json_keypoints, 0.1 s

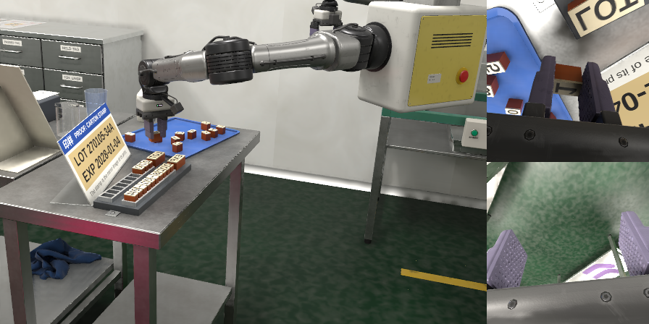R 561 -108 301, 0 0 -100, 0 -100 0, 94. L 335 661 92, 0 0 -100, -4 100 0, 26. Base. Camera -1077 1242 572, 80 -50 -35, -51 -86 5
{"right": {"points": [561.2, -108.4, 421.0, 561.2, -51.4, 301.0, 561.2, -165.4, 301.0]}, "left": {"points": [334.2, 661.3, 212.1, 333.7, 684.0, 92.0, 335.5, 637.8, 92.1]}, "base": [0.0, 0.0, 0.000]}

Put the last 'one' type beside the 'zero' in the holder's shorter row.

{"right": {"points": [561.1, -108.3, 421.0, 561.1, -51.3, 301.0, 561.1, -165.3, 301.0]}, "left": {"points": [283.7, 702.7, 212.1, 290.0, 723.5, 92.1, 277.4, 682.9, 92.0]}, "base": [0.0, -0.1, 0.000]}
